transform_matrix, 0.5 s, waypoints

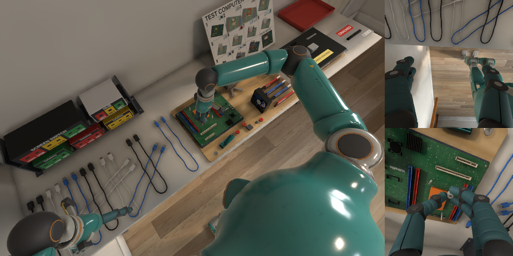R 473 -96 85, -1 4 -100, -37 93 4, 3, tips 0 -11 146, 12 9 146, -12 9 147. L 303 385 217, 0 0 -100, 0 -100 0, 126, tips 0 75 145, 12 -74 147, -12 -74 147. Base. Camera 165 144 795, 38 -21 -90, -58 -81 -5
right matrix: -0.928 -0.371 -0.014 0.473 -0.371 0.928 0.036 -0.096 0.000 0.038 -0.999 0.085; gripper: 0.003; thumb: 0.000 -0.011 0.146; index: 0.012 0.009 0.146; middle: -0.012 0.009 0.147
left matrix: 1.000 0.000 -0.001 0.303 0.000 -1.000 0.000 0.385 -0.001 0.000 -1.000 0.217; gripper: 0.126; thumb: 0.000 0.075 0.145; index: 0.012 -0.074 0.147; middle: -0.012 -0.074 0.147
base: 0.000 0.000 0.000

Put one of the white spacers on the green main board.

right matrix: -0.939 -0.343 -0.010 0.473 -0.343 0.938 0.044 -0.087 -0.005 0.045 -0.999 0.075; gripper: 0.001; thumb: 0.000 -0.010 0.145; index: 0.012 0.008 0.146; middle: -0.012 0.008 0.146
left matrix: 1.000 0.000 0.000 0.303 0.000 -1.000 0.000 0.384 0.000 0.000 -1.000 0.218
